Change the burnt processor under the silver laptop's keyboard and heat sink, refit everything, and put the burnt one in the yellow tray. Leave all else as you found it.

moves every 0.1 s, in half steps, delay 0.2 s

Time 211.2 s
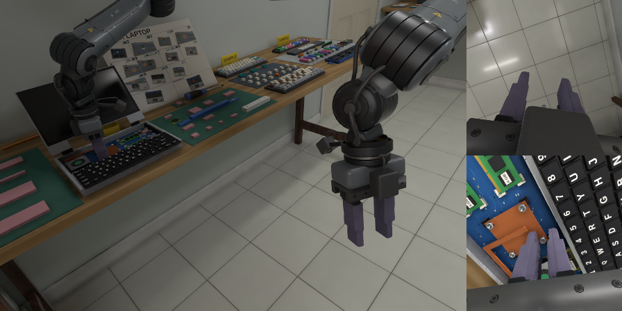C534 R400611422500600500546500411015e449515473 L550600330509595470404500473041e602521393

R500500500500396500500e498498502
R502500500500392500500e500502500
R500500500500392500500e500500500
R498500502500392500500e500500500
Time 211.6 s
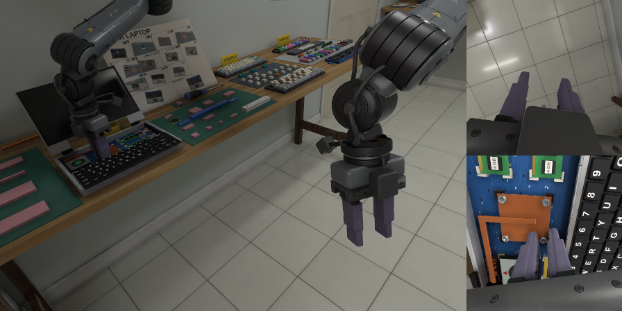C534 R400611422500600500590500457015e447514474 L550600330509595470404500473041e602520393

R500498500500392500500e496496503
R500500500500392500500
R500500500500392500500
R500500500500390500500
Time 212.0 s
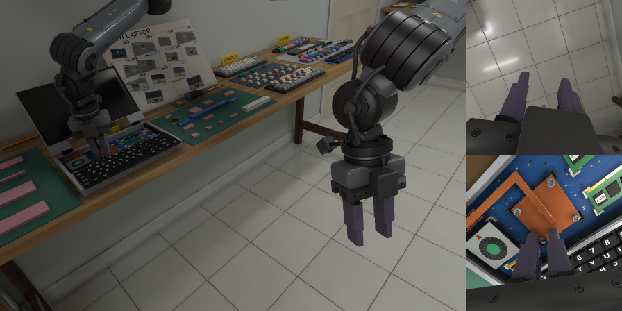C534 R400611422500600500592500538015e446514474 L550600330509595470404500473041e602520393

R500500500500392500500
R500500500500392500500e491488505
R500500500500392500500e498496502
R500500500500394500500e500500500
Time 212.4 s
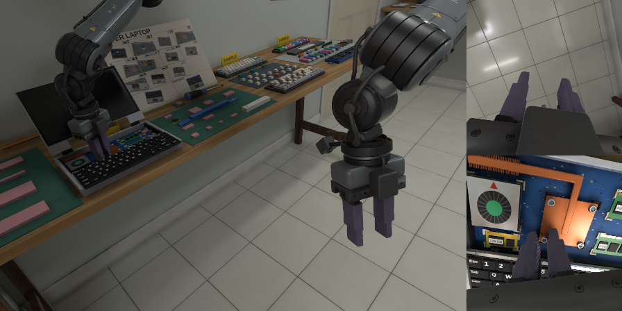C534 R400611422500600500533500594015e442509477 L550600330509595470404500473041e602520393

R500500500500392500500e500500500
R500500500500392500500e500500502
R500500500500392500500e500498502
R500500500500392500500e500502500
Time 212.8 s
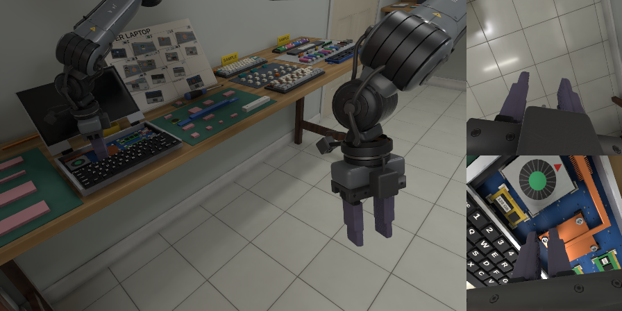C534 R400611422500600500452500588015e442508477 L550600330509595470404500473041e602521393

R500500500500392500500e500502500
R500500500500392500500e500500500
R500500500500392500500e500498500
R500500500500392500500e498498502
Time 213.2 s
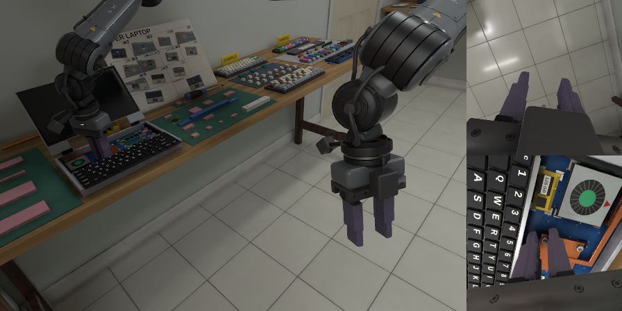C534 R400611422500600500403500524015e442509477 L550600330509595470404500473041e602521393

R500500500500392498500e502500500
R500500500500392500500e498500500
R500500500500392500500
R500500500500398500500
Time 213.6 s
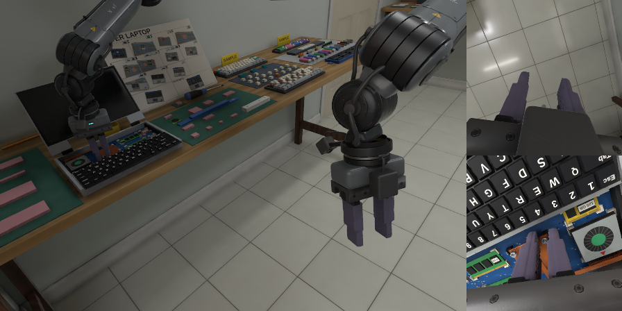C534 R400611422500600500417500444015e442508477 L550600330509595470404500473041e602521393

R500500500500436500500
hold
hold
R500498498500500500485
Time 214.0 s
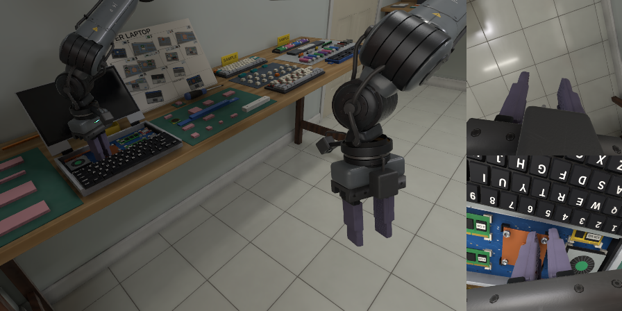C534 R400611422500600500463500407015e441505477 L550600330509595470404500473041e602520393

hold
R500500500
hold
hold
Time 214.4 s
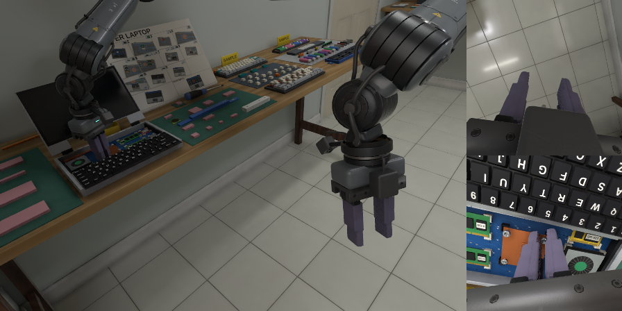C534 R400611422500600500463500407008e441505477 L550600330509595470404500473041e602520393

hold
R500500500500548500500
R500500500500594500500
R500500500500606500500
R500500500500608500500
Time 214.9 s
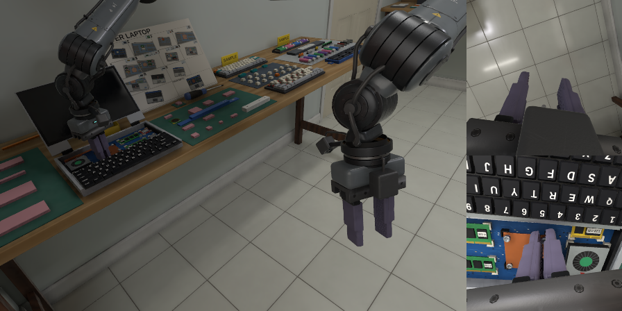C534 R400611422500600500440500420008e441506477 L550600330509595470404500473041e602521393

R500500500500608500500e524530487
R500500500500606500500
R502500500500608500500
R502500500500608500500e513508492
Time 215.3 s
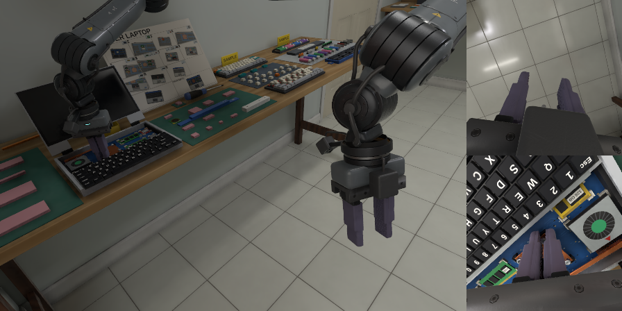C534 R400611422500600500401500490008e444512475 L550600330509595470404500473041e602521393

R502500500500608500500e500498500
R502500500500608500500e498498502
R502500500500606498500e500500500
R504500501500606498500e500500500
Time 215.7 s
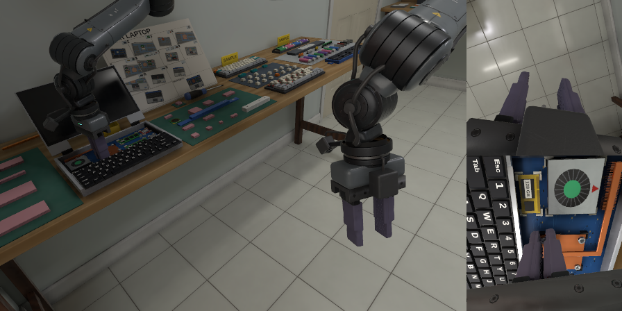C534 R400611422500600500426500567008e448515473 L550600330509595470404500473041e602520393

R504500501500608500500e500500500
R504500501500608500500e500500500
R504500499500608498500e500498500
R504500499500608498500e500498500
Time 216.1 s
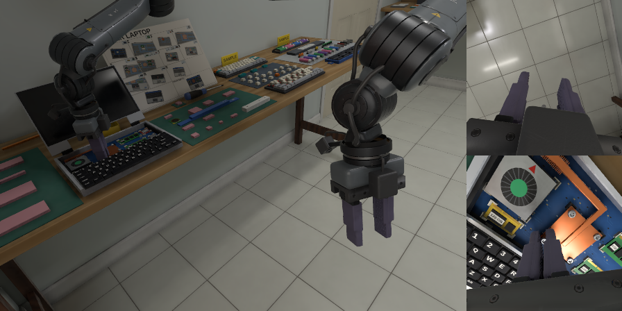C534 R399611422499600500500500600008e448515473 L550600330509595470404500473041e602521393

R504500499500608500500e498498502
R504500499500608500500e498498502
R502500498498608500500e500500500
R502500496498606500500e500500500
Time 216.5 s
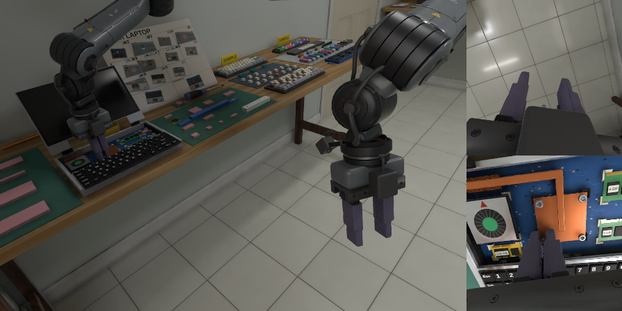C534 R400611422500600500574500567008e448515473 L550600330509595470404500473041e602521393

R502500496500608498500e502500500
R502500496500608498500e502500500
R502500496498608500500e498500502
R501500496498608500500e498500502
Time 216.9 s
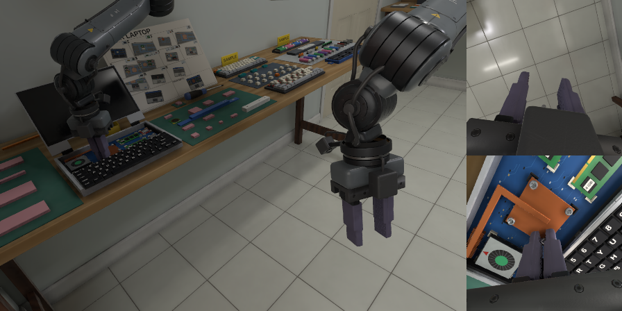C534 R400611422500600501600500490008e448515473 L550600330509595470404500473041e602521393

R501500496500608500500e500498502
R500500498500600500510e500500500
R500500498500562500507
hold
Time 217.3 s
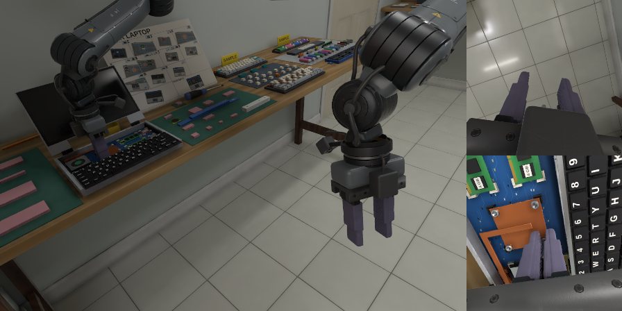C534 R400611422500600501561500420008e448515473 L550600330509595470404500473041e602520393

hold
R498500500498492500500
R498500500500454500500
R500500500500412500500e491494505
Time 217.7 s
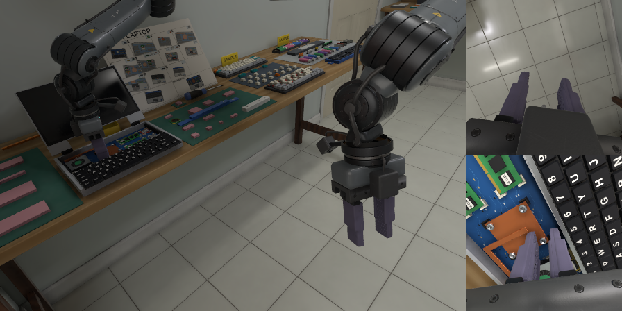C534 R400611422500600500546500411015e449515473 L550600330509595470404500473041e602521393

R500500500500396500500e496496503
R500500502500392500500e498498502
R500498500500392500500e491492505
R498500500500392500500
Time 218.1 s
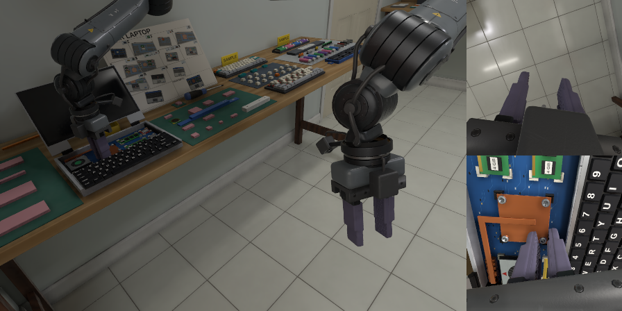C534 R400611422500600500590500457015e447514474 L550600330509595470404500473041e602520393

R498498500500392500500
R500500500500392500500
R500500500498392500500e485482510
R502500500500392500500e493492505
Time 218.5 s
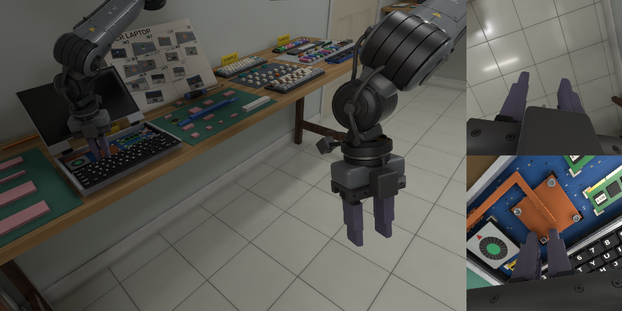C534 R400611422500600500592500539015e444511476 L550600330509595470404500473041e602521393

R500500500500392500500e498498502
R500500500500392500500e500502500
R500500500500392500500e500498500
R500500500500392500500e500500500
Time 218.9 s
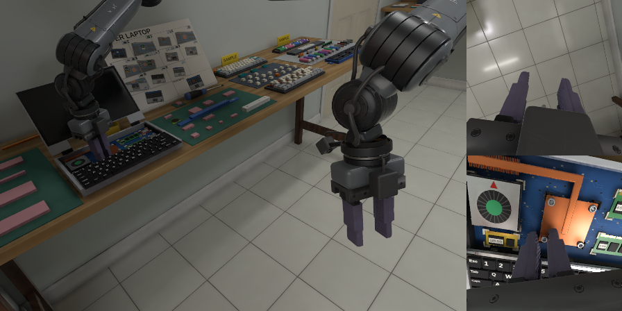C534 R400611422500600500533500594015e442508477 L550600330509595470404500473041e602521393

R500500500500392500500e500500502
R500500502500392500500e498498502
R500500500500392500500e500500500
R500500500500392500500e500502500
